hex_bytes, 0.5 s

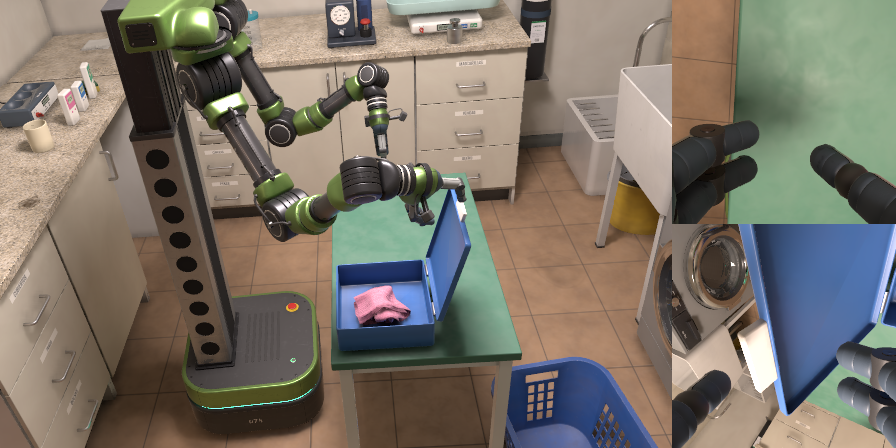R 161 778 1120, 49 77 41, -85 53 1, 62, tips 0 -40 146, 12 39 147, -12 39 147. L 62 992 1733, 6 100 -3, 2 -3 -100, 30, tips 0 24 145, 12 -23 146, -12 -23 146. Camera 1928, -5 58 81, 100 8 0

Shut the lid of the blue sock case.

7F980182B8008008008AF8008328078007CA8088007CF808800800800800800800C2C800800800800800800800800800
